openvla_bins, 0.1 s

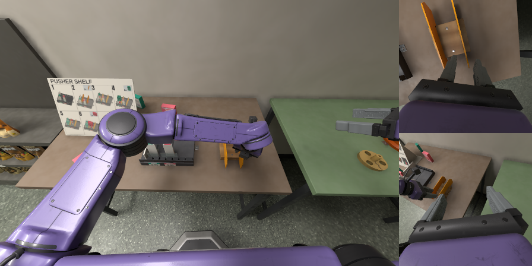R 459 -42 434, -44 -17 88, 85 -39 34, 94. L 185 79 600, 13 35 93, 90 35 -26, 40. Base. Head -2 50. Camera 623, 0 -64 -77

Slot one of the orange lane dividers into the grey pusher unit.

128 128 128 128 128 128 255 118 117 143 130 117 113 110 128 128 128 128 128
